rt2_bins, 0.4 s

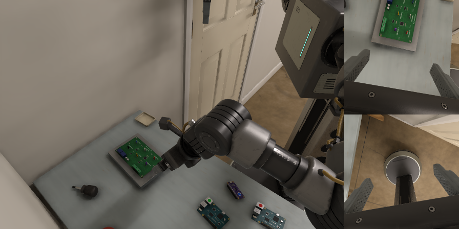R 449 -87 392, 0 0 -100, 0 -100 0, 110. L 532 393 141, 40 -34 -85, -65 -76 0, 110. Camera 480 798 680, 9 -74 -67, -99 -10 -2

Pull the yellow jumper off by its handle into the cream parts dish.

0 128 128 128 128 128 128 0 142 120 124 136 138 128 73
